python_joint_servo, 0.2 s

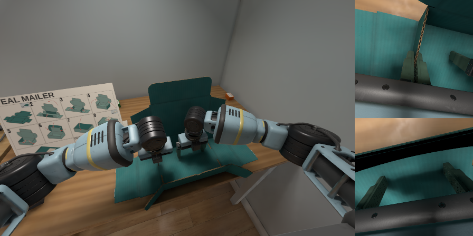R joints 96 28 -83 93 72 -88 54, 514 -119 815, 1 0 -100, 16 -99 0, 105. L joints 92 17 -77 104 56 -100 88, 479 31 860, 23 3 -97, 13 -99 0, 3. Torso joints 412. Base. Head -8 42. Camera 191 -11 1325, 74 -10 -67, -14 -99 0
right.servo_j([1.673, 0.489, -1.449, 1.616, 1.249, -1.531, 0.949])
right.gripper.move(0.105)
left.servo_j([1.613, 0.299, -1.349, 1.809, 0.970, -1.738, 1.528])
left.gripper.move(0.003)
torso.move(0.412)
base.move(0.000, 0.000, 0.000)
head.move(-0.138, 0.733)

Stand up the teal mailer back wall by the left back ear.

right.servo_j([1.657, 0.483, -1.461, 1.599, 1.237, -1.517, 0.954])
left.servo_j([1.588, 0.298, -1.365, 1.761, 0.951, -1.692, 1.489])
left.gripper.move(0.004)
torso.move(0.411)
head.move(-0.140, 0.733)
